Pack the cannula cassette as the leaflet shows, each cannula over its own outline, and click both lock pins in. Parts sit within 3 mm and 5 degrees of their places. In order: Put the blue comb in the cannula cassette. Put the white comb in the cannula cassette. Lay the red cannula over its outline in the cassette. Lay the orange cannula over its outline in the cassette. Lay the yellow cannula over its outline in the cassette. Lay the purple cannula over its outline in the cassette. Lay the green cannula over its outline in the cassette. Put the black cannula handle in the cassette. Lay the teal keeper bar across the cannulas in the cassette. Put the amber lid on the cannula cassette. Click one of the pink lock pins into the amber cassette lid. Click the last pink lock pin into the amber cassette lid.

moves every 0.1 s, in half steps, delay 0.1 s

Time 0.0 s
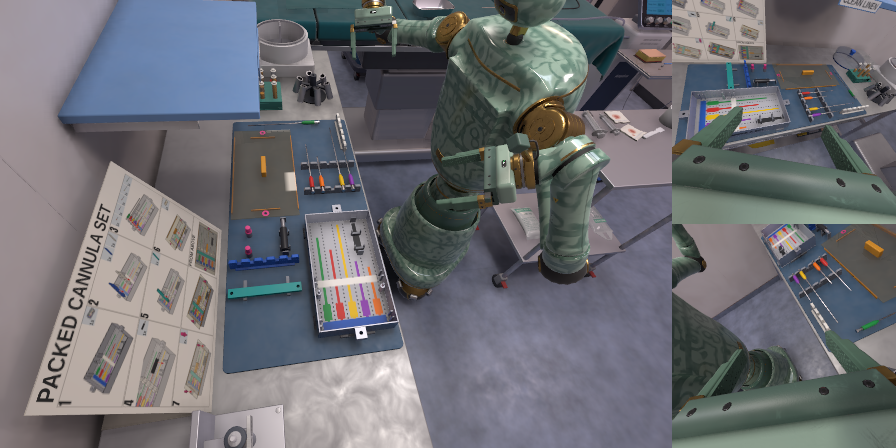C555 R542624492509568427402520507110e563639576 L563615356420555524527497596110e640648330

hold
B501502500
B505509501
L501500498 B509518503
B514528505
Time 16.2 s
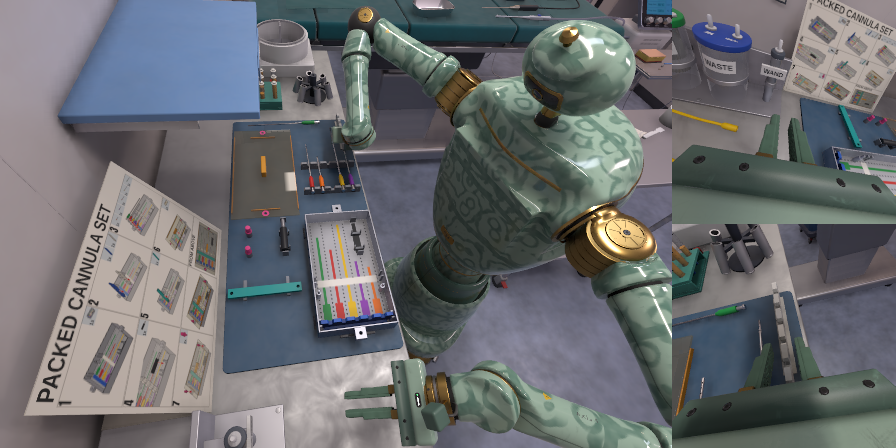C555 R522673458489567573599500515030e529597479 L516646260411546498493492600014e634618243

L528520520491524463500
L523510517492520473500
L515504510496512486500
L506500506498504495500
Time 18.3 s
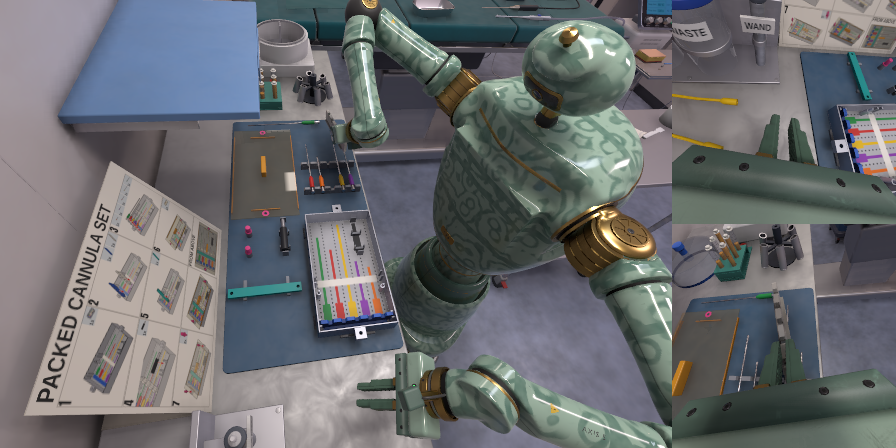C555 R517656437473567569593500537007e524585462 L521651264429570506509501600014e630615243

R521500395496462498500
R525500400496462498500
R526500407496462498500
R525500409496460498500
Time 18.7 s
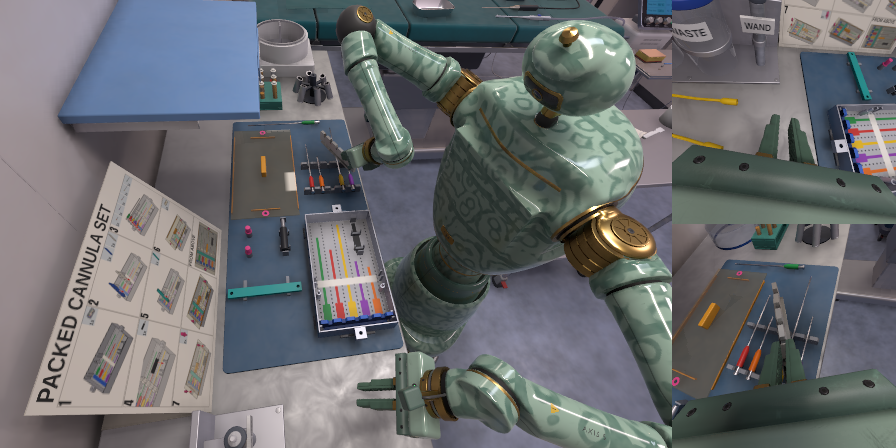C555 R521656415456569558580500561007e519584441 L522651264429570506509501600014e630615243

R521502407496462498500e510484414
R515502401496462498500
R512500395498462499500
R511500392499460497500
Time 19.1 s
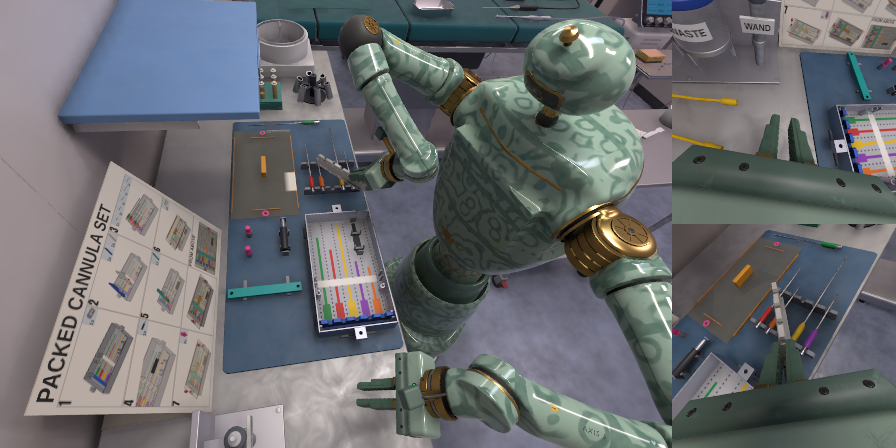C555 R525656395443570543560500580007e521581423 L522651264429570506509501600014e630614243

R510500391497460496500
R510500391496462498500
R512500390496462498500
R512500390496460498500
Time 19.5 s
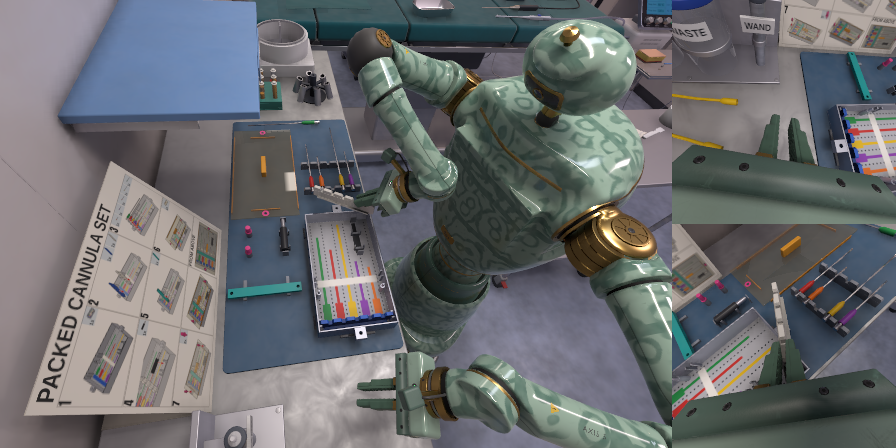C555 R527656373434571526536499593007e525581409 L522651264429570506509501600014e630614243

R512500390498460499500
R511500392498460499500
R512500395499462497500
R511500397497462496500
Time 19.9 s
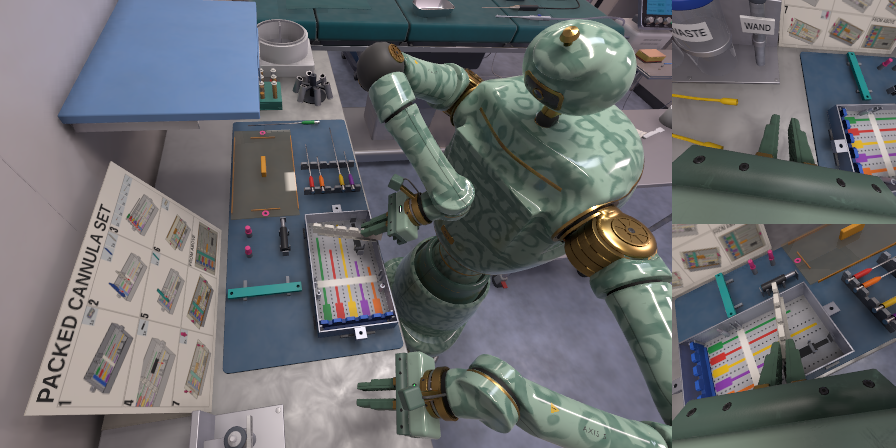C555 R529656351431572507509499600007e529582398 L522651264429570506509501600014e630614243

R509500416496470498500
R508500440498478499500
R505500466500486500500
hold
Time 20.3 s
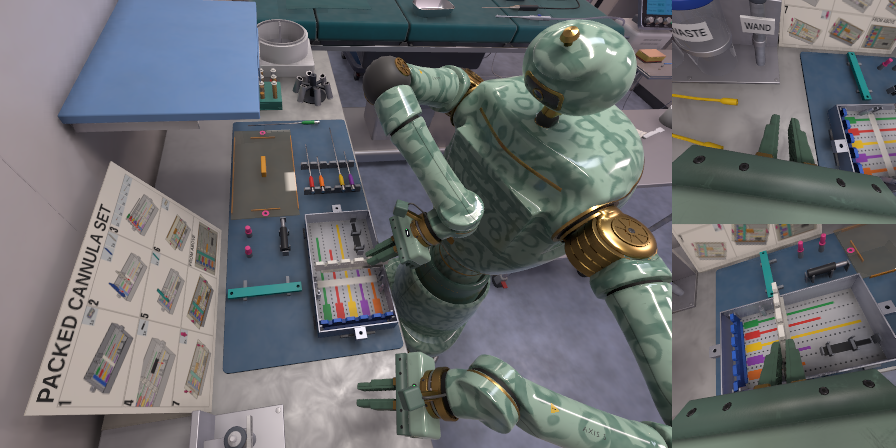C555 R531656333432573492488500599007e532585392 L522651264429570506509501600014e630614243

hold
hold
hold
R498502504499502502500
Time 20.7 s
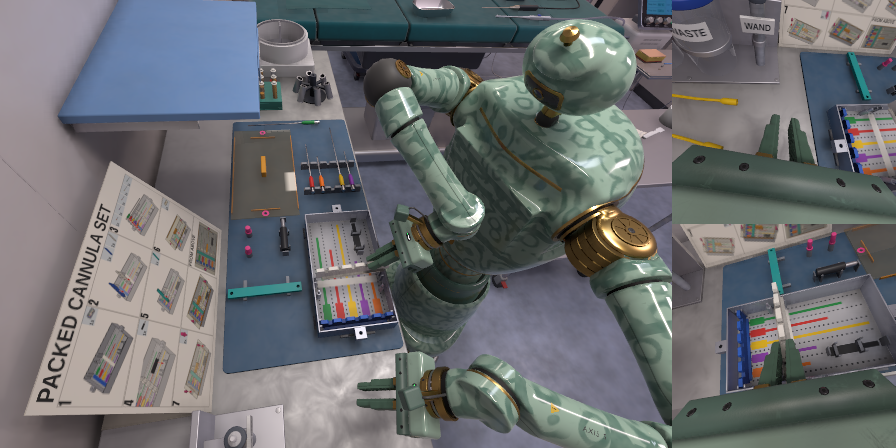C555 R531656331433573490485500599007e532585391 L522651264429570506509501600014e630614243

R496506507
R496512507
R498518504
R499518502
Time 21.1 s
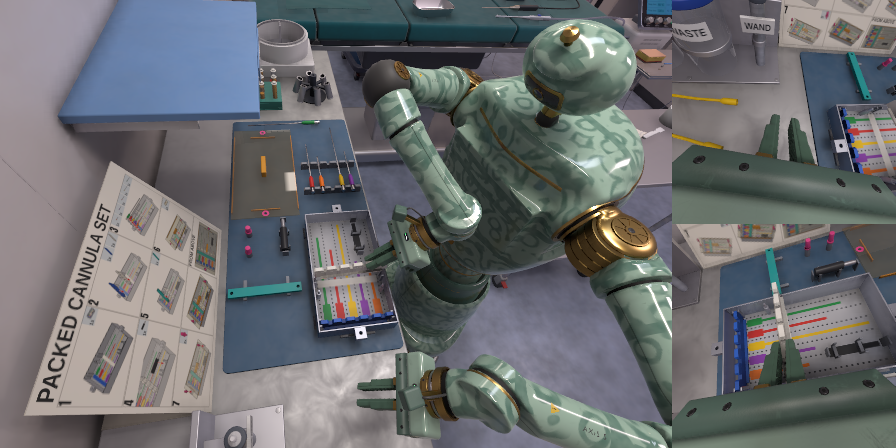C555 R531658332432573490486500599007e532586391 L522651264429570506509501600014e630614243

R500516500
R497514501499500502500
R497512501500500504500
R498510499499500506500
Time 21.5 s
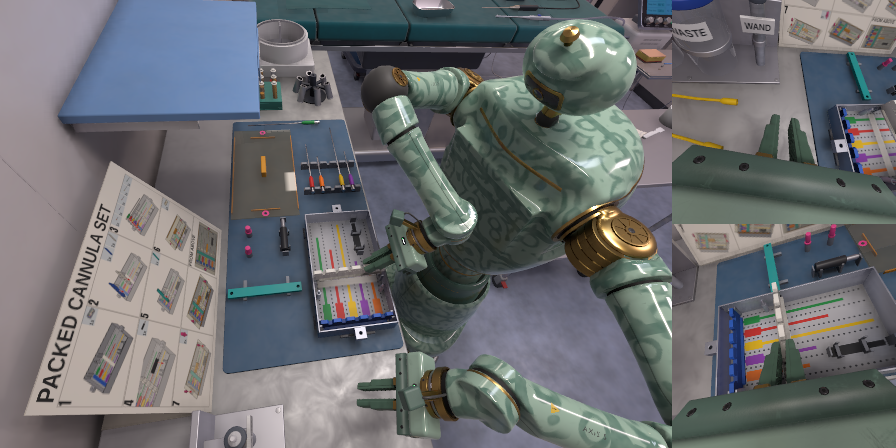C555 R530662332432572490486500599007e531589391 L522651264429570506509501600014e630614243

R498512499498500508500
R500516500497500510500
R501518503499500511500
R502522501
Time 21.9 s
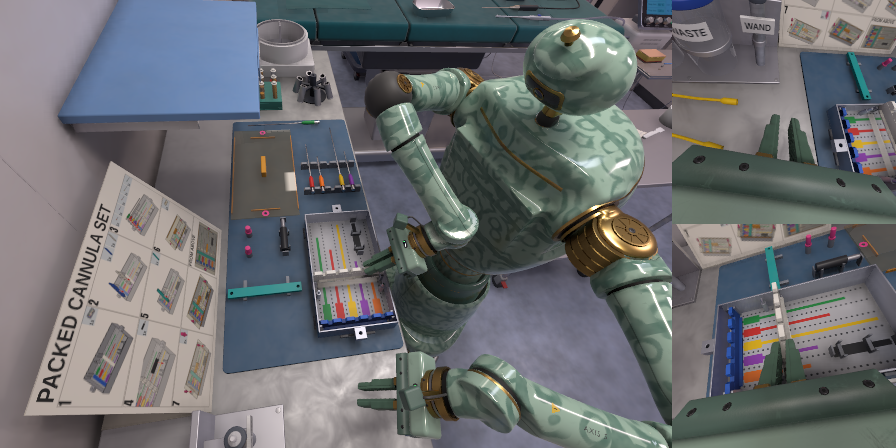C555 R531665332427568489486500599007e533590388 L522651264429570506509501600014e630614243

R502524501
R502526501
R502526501
R502522501
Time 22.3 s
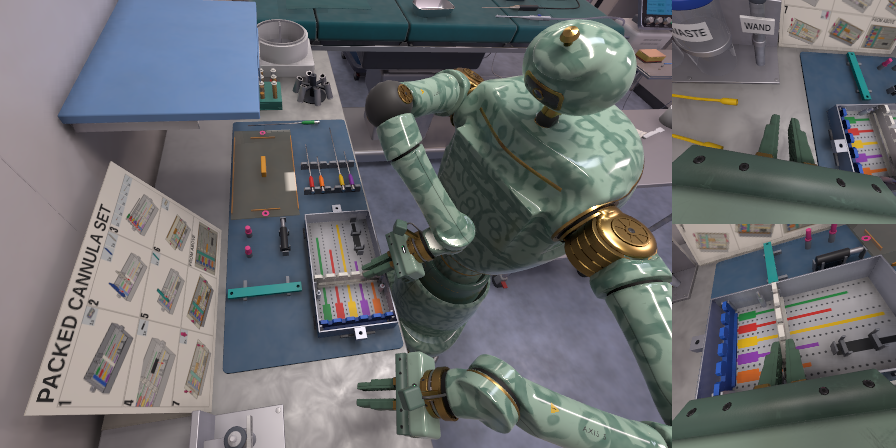C555 R531670332426566489486500599007e534593385 L522651264429570506509501600014e630614243

R502514501
R502506501
R502504501
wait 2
R500500500
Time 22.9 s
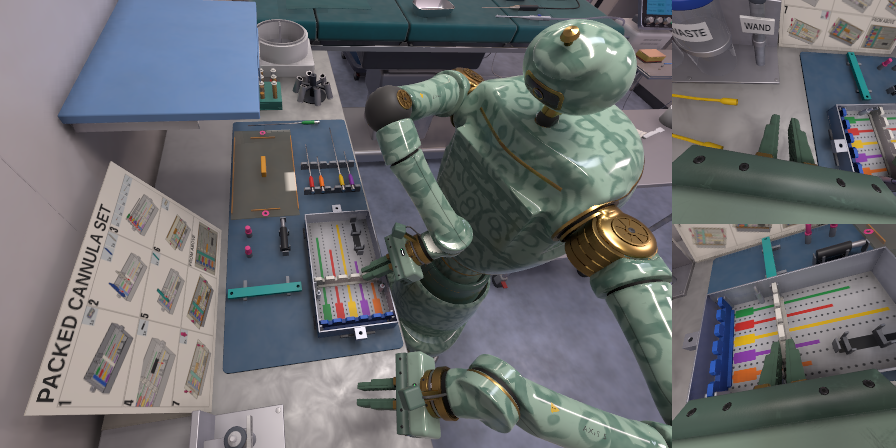C555 R531672332426566489486500599007e534595384 L522651264429570506509501600014e630614243

hold
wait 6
R500500500500500500517
hold
hold
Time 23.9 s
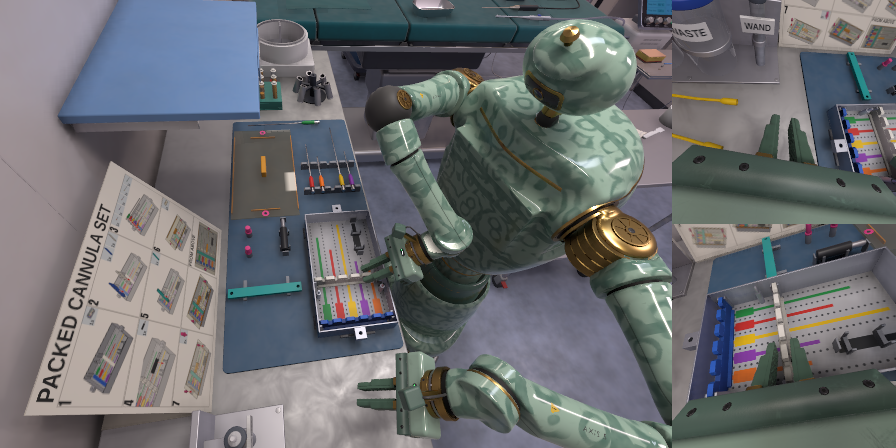C555 R531672332426566490486500599024e534595384 L522651264429570506509501600014e630614243

R502498501
R504492502
R505476503
R508458502501498498500
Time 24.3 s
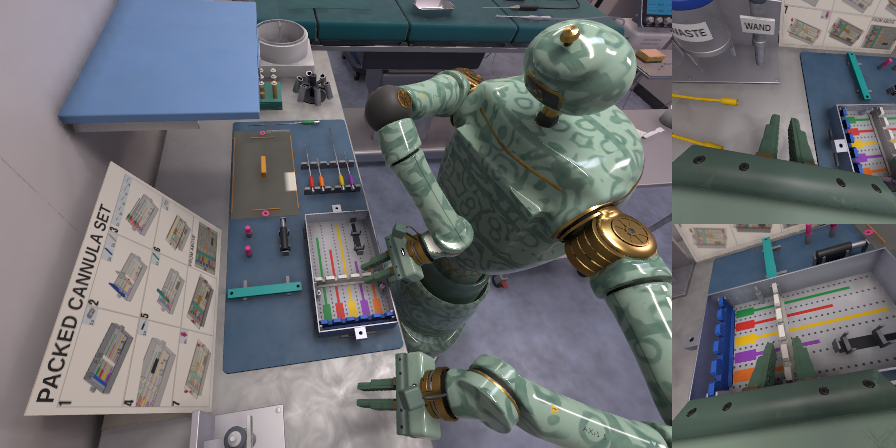C555 R531671332426566489486500599024e534595384 L522651264429570506509501600014e630614243

R511448501506492485500
R510446499509486471500
R498458499510478460500
R485468499508470456500
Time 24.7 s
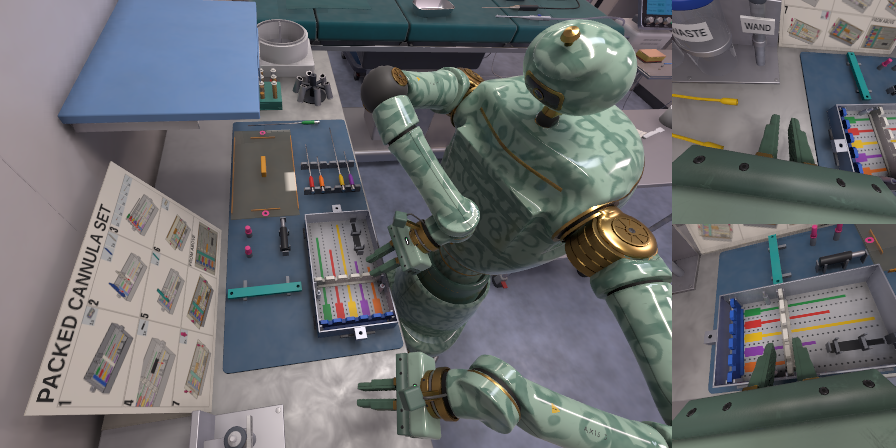C555 R533662332434574488481498598024e531589391 L522651264429570506509501600014e630614243

R469470503502464455500
R456468510494460458500
R443464521486458463500
R433460531479458468500
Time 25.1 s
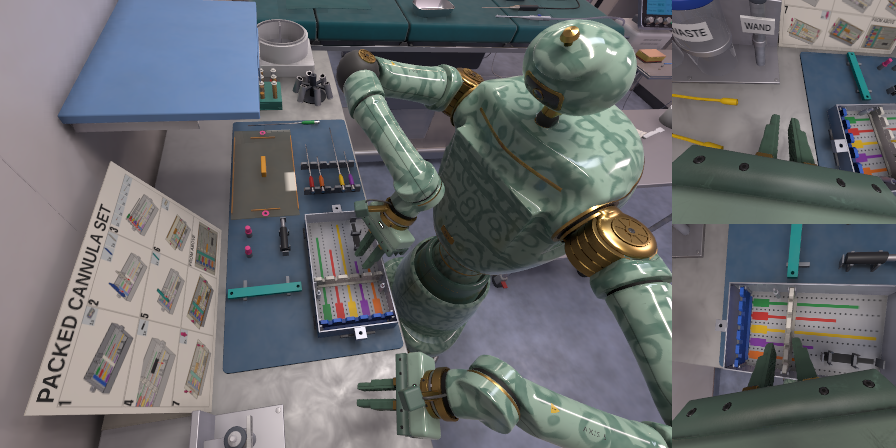C555 R528656333465591478457506590024e520592411 L522651264429570506509501600014e630614243

R430460544471458475500
R432462556465456481500
R443464571462456490500
R454466584461458497500
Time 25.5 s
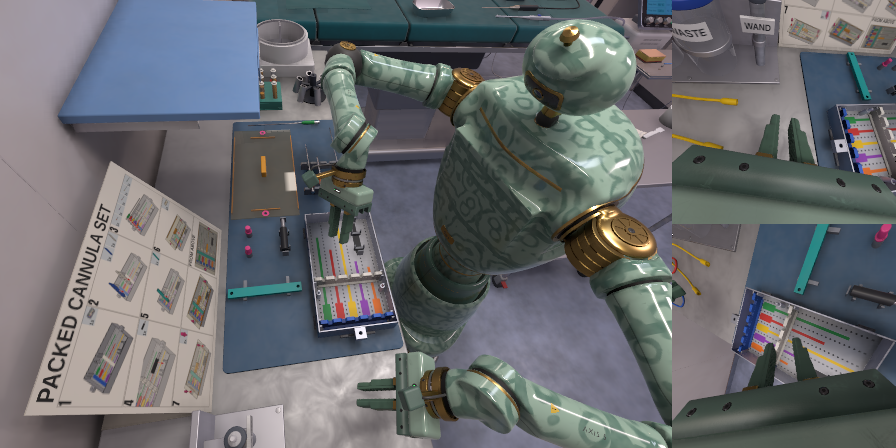C555 R512646343497587450433535566024e514602439 L522651264429570506509501600014e630614243

R473472595460462503500
R487480602462464507500
R499494609468466512500
R501508610474470518500
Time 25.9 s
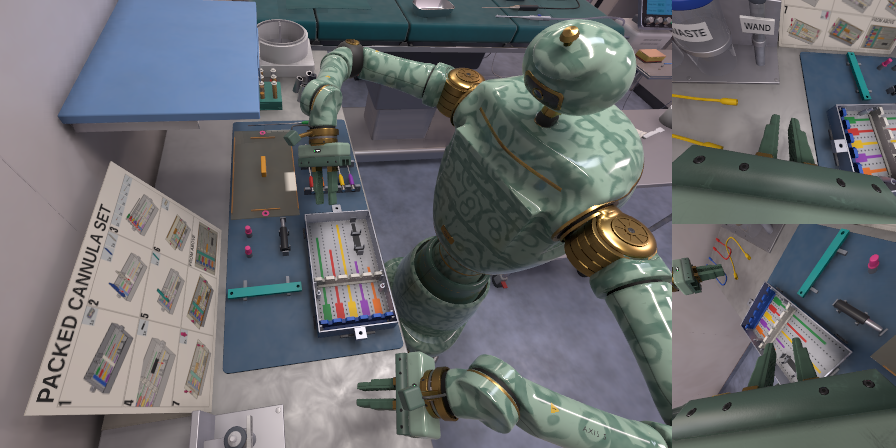C555 R507641360510572431420547537024e520614467 L522651264429570506509501600014e630615243

R498526608483472523500
R490538606491472525500
R484548603496472528500
R479550600499472531500
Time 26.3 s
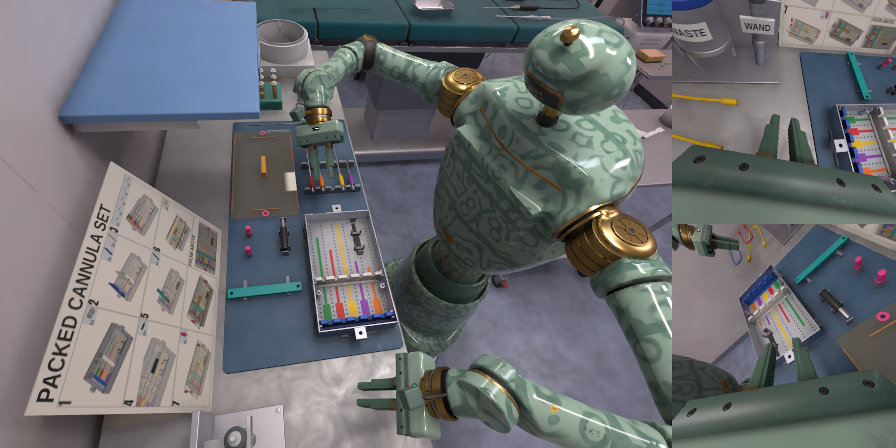C555 R505647385515563424407535511024e534619487 L522651264429570506509501600014e630614243

R476552601503474531500
R474552602505476532500
R471548598506478531500
R472540589506482526500
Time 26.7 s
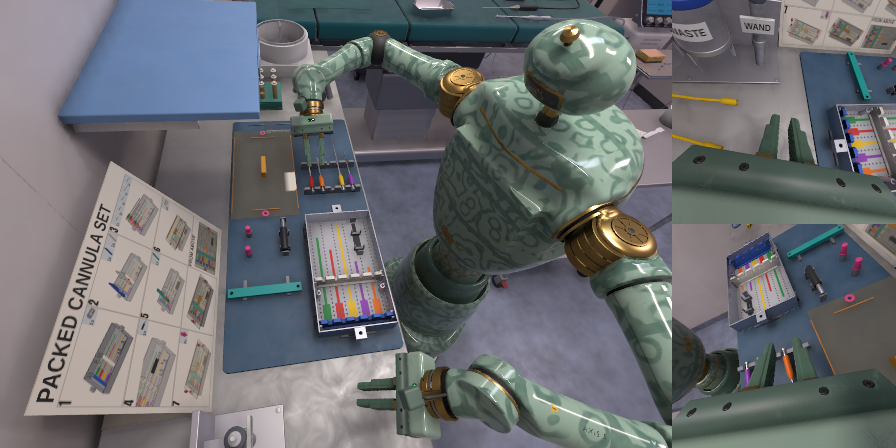C555 R501656404514566426401516496024e544619496 L522651264429570506509501600014e630614243

R477530572506488522500
R486520547506492515500
R494510524
hold
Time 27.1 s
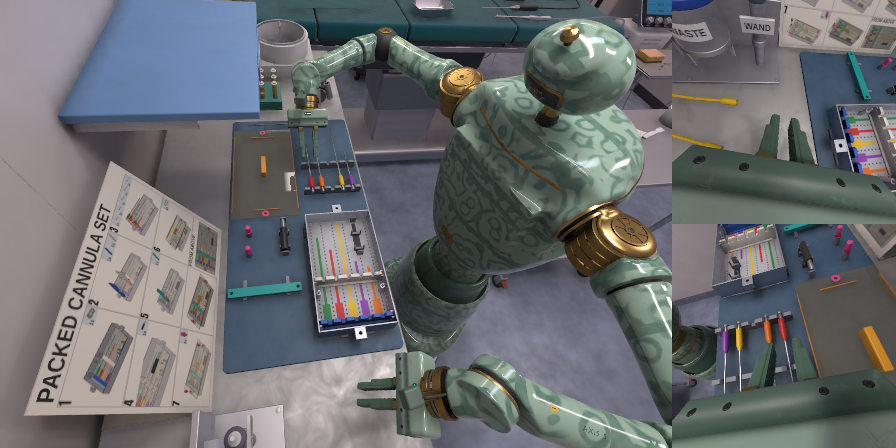C555 R496663419510570430401500486024e549618500 L522651264429570506509501600014e630614243

hold
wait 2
R502500496500500500496
R502504483
R508508465
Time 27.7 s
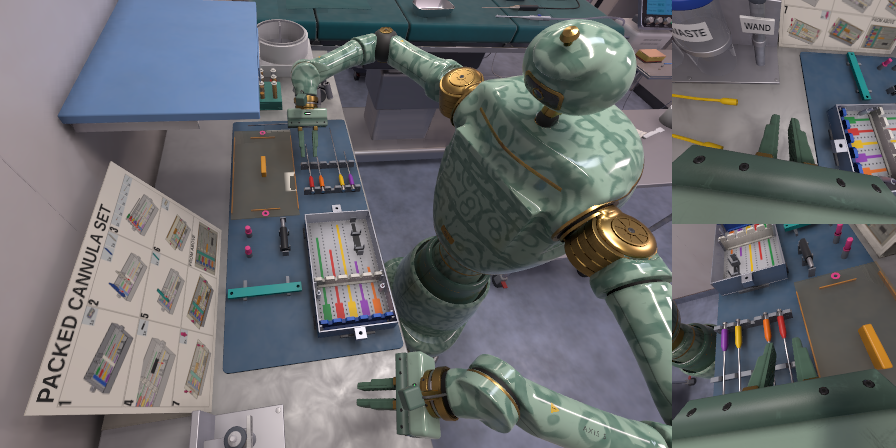C555 R495663419510571430401500486021e549618500 L522651264429570506509501600014e630614243

R511518447498500499500
R515530435
R514542446e475514479
R508548465
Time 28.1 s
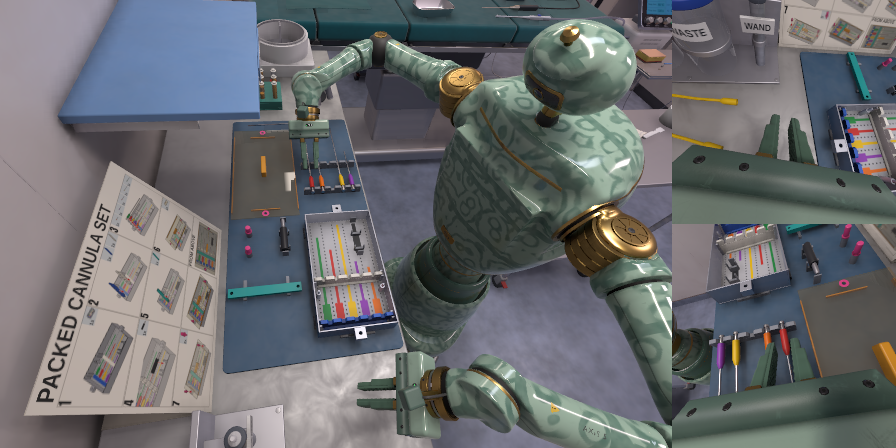C555 R497667409511570430401501486020e545621497 L522651264429570506509501600014e630614243

R505540482
R504530493
R502514496
hold
